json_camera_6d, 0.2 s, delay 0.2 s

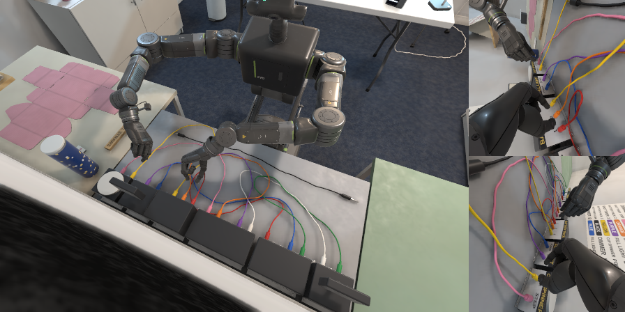R -370 3 824, -33 87 38, 85 45 -28, 11, tips 15 28 124, 15 66 125, 7 43 74, -10 41 64, -22 39 59. L -152 82 769, -17 93 33, 96 23 -16, 12, tips 15 -28 124, 15 -66 125, 7 -44 74, -10 -41 64, -22 -39 59. Base. Camera 789, -3 -49 -87
{"right": {"position": [-0.370, 0.003, 0.824], "rotation": [0.410, -0.230, 0.883, 0.851, 0.445, -0.279], "gripper": 0.011, "thumb": [0.015, 0.028, 0.124], "index": [0.015, 0.066, 0.125], "middle": [0.007, 0.043, 0.074], "ring": [-0.010, 0.041, 0.064], "little": [-0.022, 0.039, 0.059]}, "left": {"position": [-0.152, 0.082, 0.769], "rotation": [0.227, -0.288, 0.930, 0.959, 0.230, -0.163], "gripper": 0.012, "thumb": [0.015, -0.028, 0.124], "index": [0.015, -0.066, 0.125], "middle": [0.007, -0.044, 0.074], "ring": [-0.010, -0.041, 0.064], "little": [-0.022, -0.039, 0.059]}, "base": [0.000, 0.000, 0.000]}

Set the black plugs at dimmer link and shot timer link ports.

{"right": {"position": [-0.342, -0.023, 0.825], "rotation": [0.556, -0.134, 0.820, 0.694, 0.618, -0.369], "gripper": 0.011, "thumb": [0.015, 0.029, 0.124], "index": [0.015, 0.066, 0.125], "middle": [0.007, 0.043, 0.074], "ring": [-0.010, 0.041, 0.065], "little": [-0.021, 0.040, 0.059]}, "left": {"position": [-0.058, 0.082, 0.754], "rotation": [0.055, -0.320, 0.946, 0.998, 0.021, -0.050], "gripper": 0.011, "thumb": [0.015, -0.028, 0.124], "index": [0.015, -0.066, 0.125], "middle": [0.007, -0.044, 0.074], "ring": [-0.010, -0.041, 0.066], "little": [-0.021, -0.039, 0.059]}, "base": [0.000, 0.000, 0.000]}
